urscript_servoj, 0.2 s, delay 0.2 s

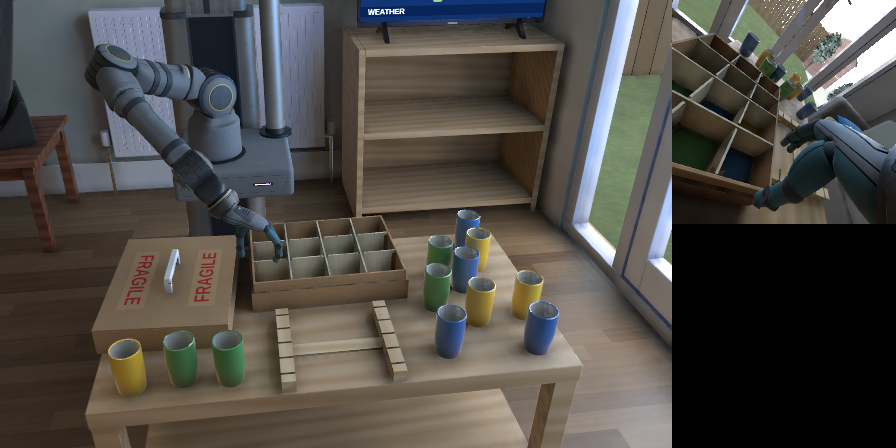R joints 59 64 68 112 -35 29 -53, 468 93 573, 2 7 -100, 37 93 7, 64, tips 13 1 105, 18 77 106, 4 77 105. Torso joints 265. Base. Camera 1556 100 1256, -86 12 -49, 14 99 0
servoj([1.0299, 1.1165, 1.1895, 1.9521, -0.6060, 0.4975, -0.9207])
rq_move(52)
set_thumb([0.013, 0.001, 0.105])
set_index([0.018, 0.077, 0.106])
set_middle([0.004, 0.077, 0.105])
set_torso([0.265])
set_base([0.000, 0.000, 0.0000])

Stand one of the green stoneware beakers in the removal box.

servoj([0.9033, 1.1329, 1.0669, 1.6109, -0.5840, 0.5059, -0.7468])
rq_move(49)
set_thumb([0.013, 0.000, 0.105])
set_index([0.018, 0.078, 0.106])
set_middle([0.004, 0.078, 0.105])
set_base([0.000, 0.000, -0.0001])
